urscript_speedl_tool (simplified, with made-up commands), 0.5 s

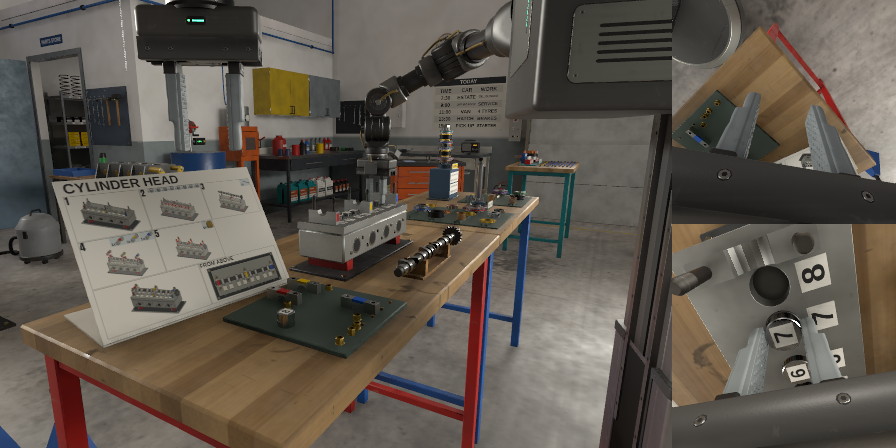R 121 204 1310, 0 100 0, 81 0 -58, 31. L -130 8 454, 0 100 0, -100 0 -8, 42. Base. Camera 343, 0 21 98, 100 0 0

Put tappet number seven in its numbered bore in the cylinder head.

right: speedl(in_tool([0.001, 0.001, 0.016, 0.00, 0.00, 0.00]), a=5)
right: rq_move(255)
left: speedl(in_tool([0.000, 0.000, 0.000, 0.00, 0.00, 0.00]), a=5)
left: rq_move(158)
set_base([0.000, 0.000, 0.000])
